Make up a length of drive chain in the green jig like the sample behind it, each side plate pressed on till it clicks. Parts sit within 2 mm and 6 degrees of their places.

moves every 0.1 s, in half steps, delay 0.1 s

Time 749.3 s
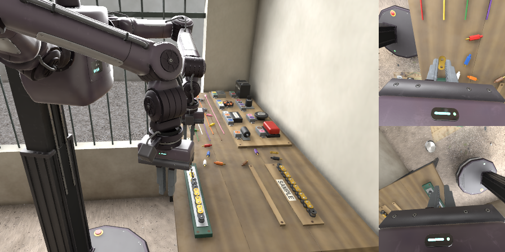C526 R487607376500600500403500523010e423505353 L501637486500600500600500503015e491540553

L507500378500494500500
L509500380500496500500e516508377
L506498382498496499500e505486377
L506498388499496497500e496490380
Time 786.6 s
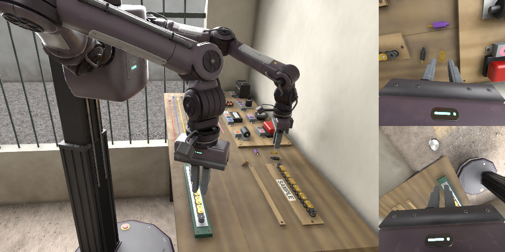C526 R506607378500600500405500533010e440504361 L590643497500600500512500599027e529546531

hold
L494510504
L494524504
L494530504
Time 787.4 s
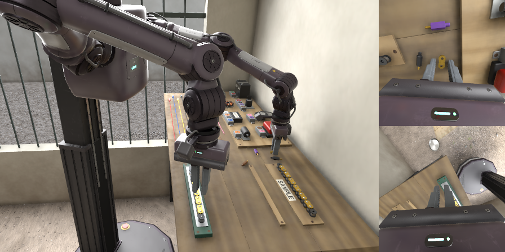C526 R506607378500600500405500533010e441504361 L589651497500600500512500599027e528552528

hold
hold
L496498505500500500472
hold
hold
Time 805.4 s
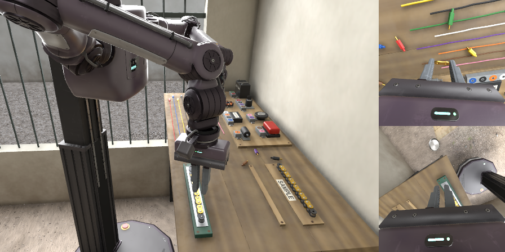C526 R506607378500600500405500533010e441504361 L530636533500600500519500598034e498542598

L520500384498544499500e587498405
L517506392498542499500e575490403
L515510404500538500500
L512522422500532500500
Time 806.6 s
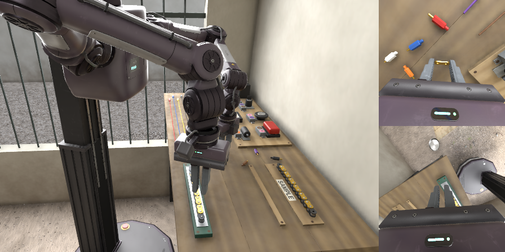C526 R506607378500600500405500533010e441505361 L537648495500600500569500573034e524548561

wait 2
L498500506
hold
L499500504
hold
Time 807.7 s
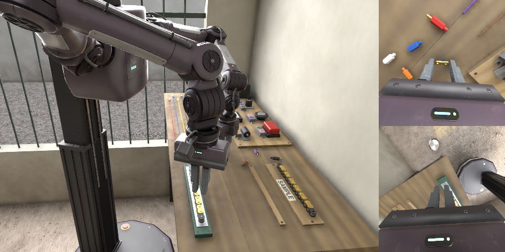C526 R506607378500600500405500533010e441505361 L537650496500600500569500572034e524549562

L499506502
L499504502
L497502501
hold
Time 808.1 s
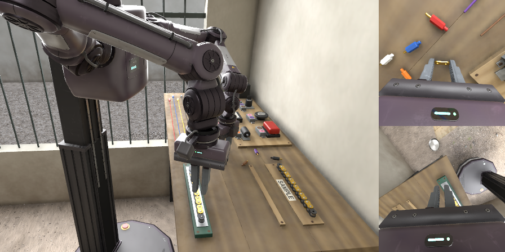C526 R506607378500600500405500533010e441505361 L537651496500600500569500572034e524550561

hold
L497502503500500500509
hold
hold
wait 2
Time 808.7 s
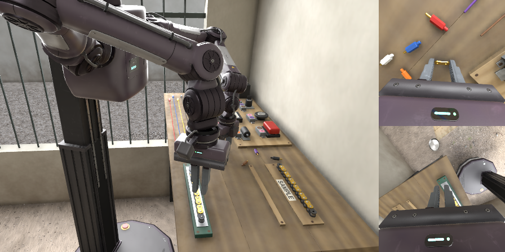C526 R506607378500600500405500533010e441505361 L537651496500600500569500572034e524550561

hold
L499492502500506500500
L497482501500516500500
L497480501500530500492e504482493
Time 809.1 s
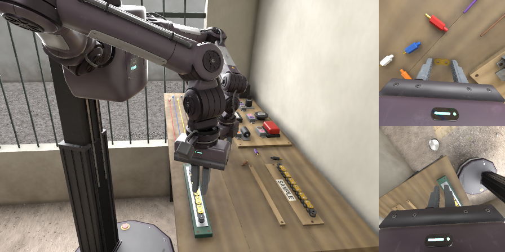C526 R506607378500600500405500533010e441505361 L537651496500600500571500571043e524550561

L499484502500546500500e505480491
L499490502500554500486e504484493
L499492502498556499500e504484495
L497490501498556499486
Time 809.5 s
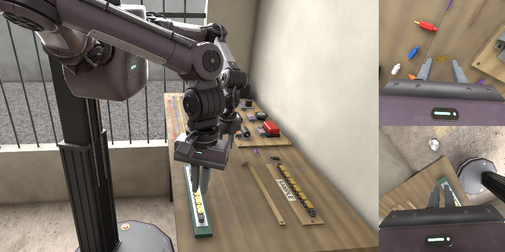C526 R506607378500600500405500533010e441504361 L537648496500600500589500545041e525546561

L497490501500554500500
L499490502500554500500
L499492502500556500500
L497492501500556500500
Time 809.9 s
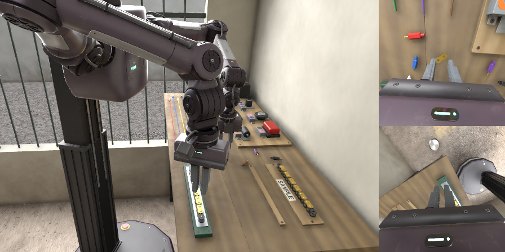C526 R506607378500600500405500533010e441505361 L537646496500600500600500504027e525542561

L497490501500556500500
L497490501500554500500e504482489
L499492502500554500500e503480491
L499492502498550499500e502482494
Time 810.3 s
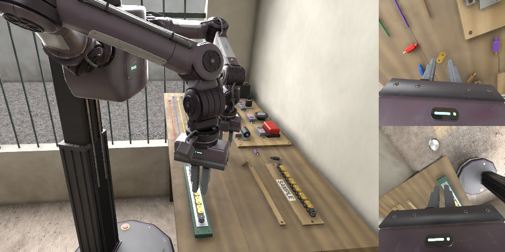C526 R506607378500600500405500533010e441504361 L537644496500600500593500462027e526539560

L497494503500542500500e502488494
L499494502500532500500
L499496502500520500500
L497496501500510500500
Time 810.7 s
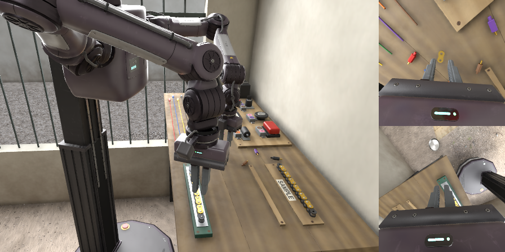C526 R506607378500600500405500533010e441504361 L537643496500600500575500434027e526536559

L497498501500504500500
hold
hold
hold
L496512505
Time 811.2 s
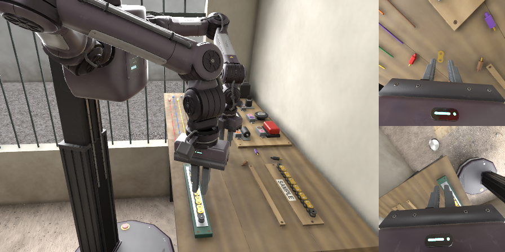C526 R506607378500600500405500533010e441504361 L537643496500600500572500431027e526536559

L494524506
L496530505
L499532504
L497528503
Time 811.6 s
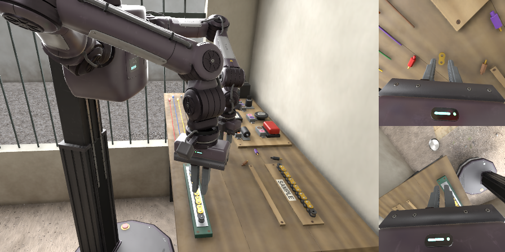C526 R506607378500600500405500533010e441504361 L537648496500600500572500431027e526539558

L497518501
L499508502
hold
L499500502498502499473
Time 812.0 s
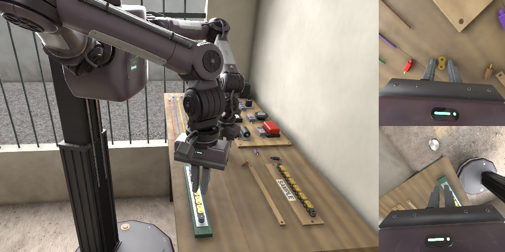C526 R506607378500600500405500533010e441504361 L537652496500600500572500431027e527541557

hold
L499500502500500500500
L499500502
hold
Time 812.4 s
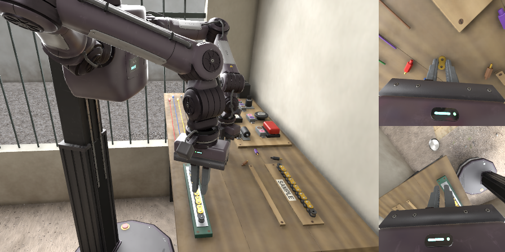C526 R506607378500600500405500533010e441504361 L537652496500600500572500430016e526541557

hold
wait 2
L497476501
L496452499500496500500
L482438479500482500500
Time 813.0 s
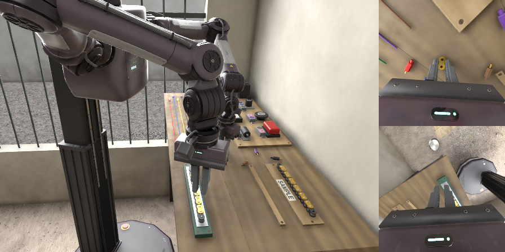C526 R506607378500600500405500533010e441504361 L537650496500600500572500430015e526540558

Re509500503 L462436456500466500500e507478473
L445454431500456500500e513488443
L434478413500454500500
L428492406502452501500
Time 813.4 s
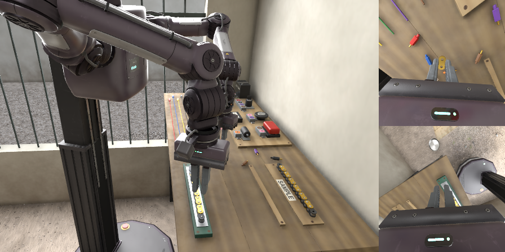C526 R506607378500600500405500533010e441505361 L528637484500600500588500452015e529536548

L429496409500452500500
L433500416500456500500e500524407
L439502425500460500500e493504407
L448504436498464499500e489500418
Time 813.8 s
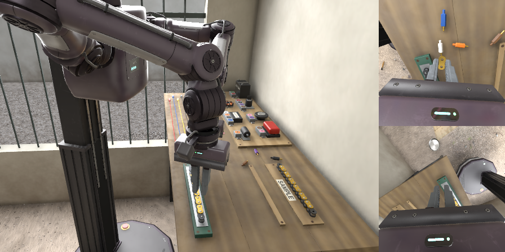C526 R506607378500600500405500533010e441505361 L515637466500600501598500481015e529541533

L456508447498470499500e489510439
L465512459497476501500e487520449
L474516470497482501500
L486516485500488500500
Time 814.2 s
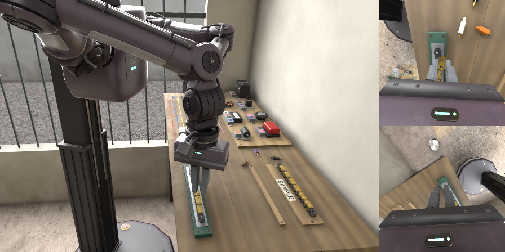C526 R506607378500600500405500533010e441505361 L505639453500600500600500505015e527542518

L495514496500492500500
hold
hold
L499498502
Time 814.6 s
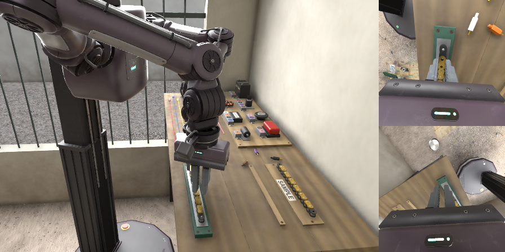C526 R506607378500600500405500533010e441504361 L504642451500600500599500511015e526545515

hold
hold
L499500502
L499502502
L497506503
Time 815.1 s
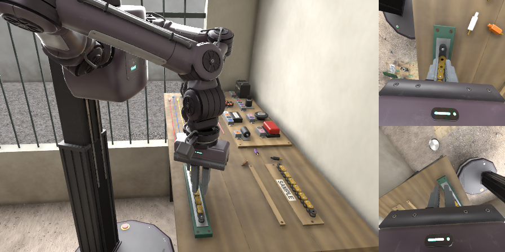C526 R506607378500600500405500533010e441504361 L504642451500600500599500511015e526545515

L497508503
L499508504
L499508504
hold
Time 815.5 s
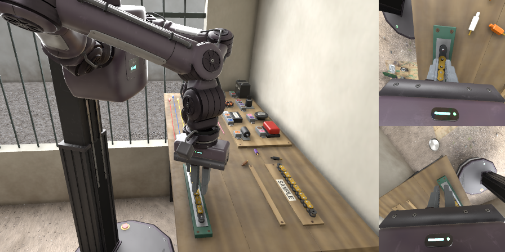C526 R506607378500600500405500533010e441504361 L504643451500600500599500511015e526546515

hold
hold
L499498502
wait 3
L497500503500500500510
L497500503500500500507
hold
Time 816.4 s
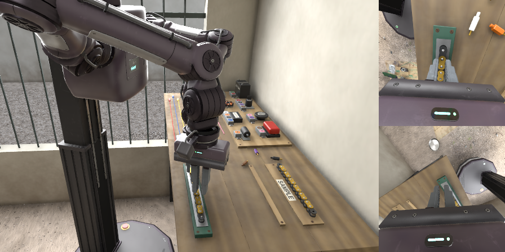C526 R506607378500600500405500533010e441504361 L504644451500600500599500511015e526546515

L499500502
hold
hold
L499496504
L499490504
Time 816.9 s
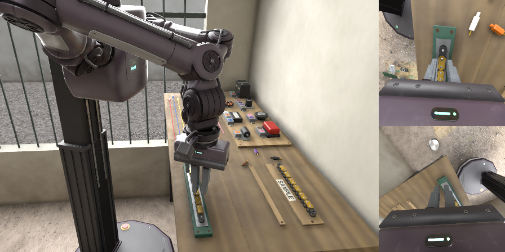C526 R506607378500600500405500533010e441504361 L504644451500600500599500511022e526546515

L499488502500500500488
L497492501
L497496501
hold
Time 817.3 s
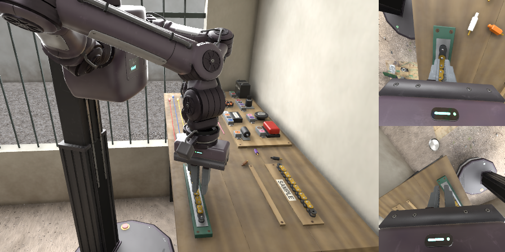C526 R506607378500600500405500533010e441504361 L504642451500600500599500511010e526545515

L499500502
L499504502
L499508504
L497514503
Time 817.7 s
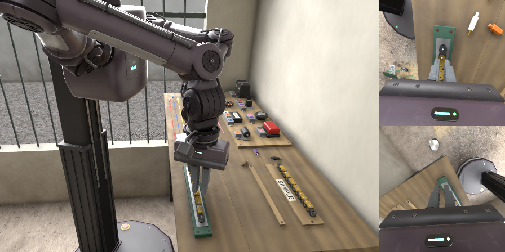C526 R506607378500600500405500533010e441504361 L504643451500600500599500511010e526546515

L499518502
L499524504
L499530504
hold
